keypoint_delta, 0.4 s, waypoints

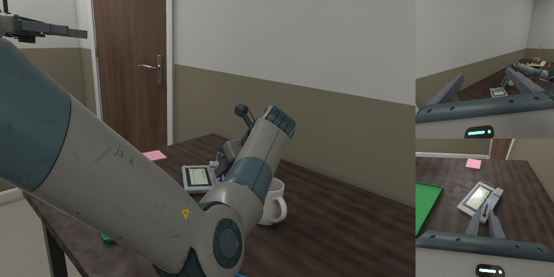R 57 379 777, -36 72 60, 86 0 51, 23. L -397 30 967, 100 7 -1, 0 -10 -99, 128. Camera 444, 1 34 94, 100 -4 0

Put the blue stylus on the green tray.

R500500500518500511483500490 L500500500
